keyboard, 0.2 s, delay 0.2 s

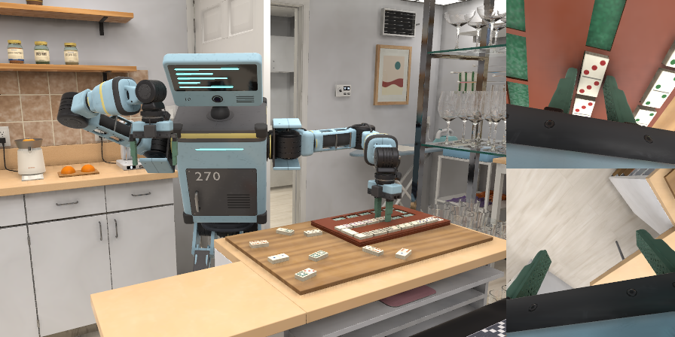R -300 208 1235, 0 100 0, 100 0 -2, 110. L 446 429 1369, 0 100 0, 48 0 -87, 35. Base. Camera 470, 0 18 98, 100 1 0

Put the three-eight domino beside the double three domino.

L> r9
